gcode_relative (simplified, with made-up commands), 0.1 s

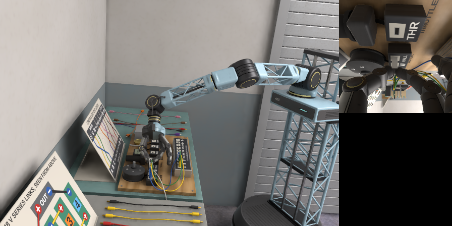R 1002 89 905, 24 61 -76, -92 39 3, 2, tips 0 -16 176, 30 81 178, 0 9 175, -30 80 178. Base. Camera 1528 1372 1612, -40 -86 -32, -92 39 8

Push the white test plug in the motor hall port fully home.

G91 G1 X-1.1 Y-0.5 Z-0.1 A0.0 B0.0 C0.0 S0.0
